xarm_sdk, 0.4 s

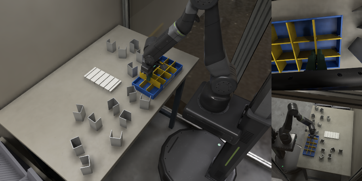R 416 76 69, 3 0 -100, 6 100 0, 2. Base. Camera -22 839 960, 38 -54 -75, -82 -57 0
arm.set_servo_cartesian([416.0, 76.1, 68.6, -179.9, 1.6, 176.3])
arm.set_gripper_position(14)
base.move(0.0, 0.0, 0.0)

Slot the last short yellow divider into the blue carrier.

arm.set_servo_cartesian([417.8, 76.0, 58.2, -180.0, -0.3, 176.3])
arm.set_gripper_position(0)
base.move(-0.1, -0.1, 0.0)
